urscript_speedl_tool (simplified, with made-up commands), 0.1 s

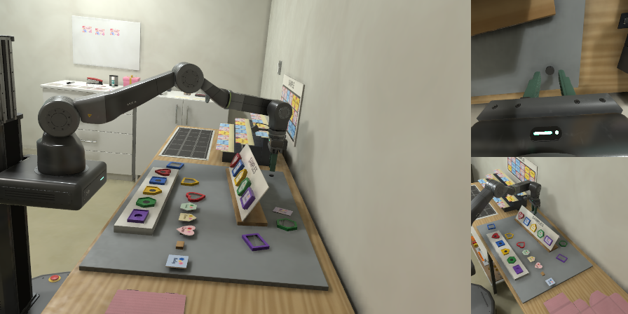R 190 435 1359, 0 100 0, 1 0 100, 34. Base. Camera 487, 3 29 96, 99 -10 0

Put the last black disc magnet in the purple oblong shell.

speedl(in_tool([-0.004, 0.003, 0.007, 0.01, -0.03, -0.05]), a=5)
rq_move(176)
set_base([0.000, 0.000, 0.00])
